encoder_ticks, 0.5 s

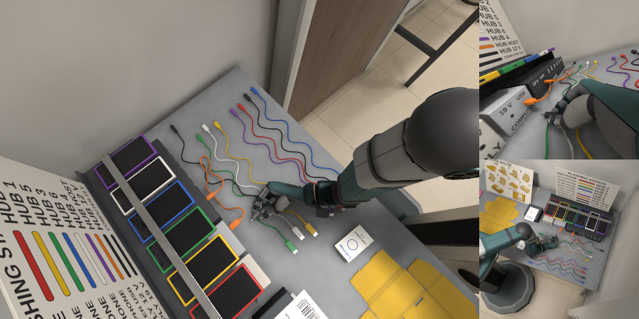R joints -52 88 99 -75 72, 369 460 10, -4 89 -46, 100 5 0, 0, tips 17 35 125, 19 55 126, 6 45 66. Torso joints 814. Base. Camera 319 520 719, 27 -15 -95, -61 -79 -5
1453,3053,3170,1192,2873,0,17,35,125,19,55,126,6,45,66,814,0,0,2048

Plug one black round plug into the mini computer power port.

1469,2932,3290,1212,2850,0,16,45,122,17,47,124,7,45,63,815,0,0,2048
